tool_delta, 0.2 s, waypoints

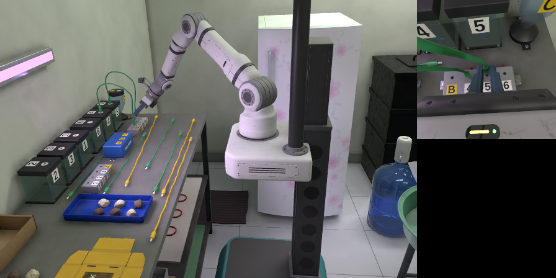R -396 636 1798, -70 71 9, 13 0 99, 11. Base. Camera 1518, -2 41 91, 100 5 0

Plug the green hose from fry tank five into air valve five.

R496500504500501500489 B500500500
